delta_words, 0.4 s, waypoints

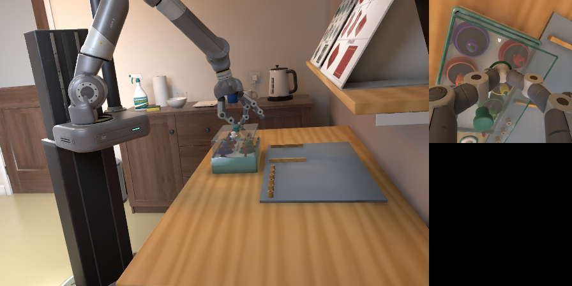R 65 278 1336, 20 98 4, 97 -20 15, 6, tips 0 -13 173, 30 95 176, 0 17 178, -30 95 176. Base. Camera 422, -2 26 97, 100 9 0

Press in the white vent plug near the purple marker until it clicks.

R right 1 tipleft 1 open 5t500496501i500501500m500503501r500500500 B500500500
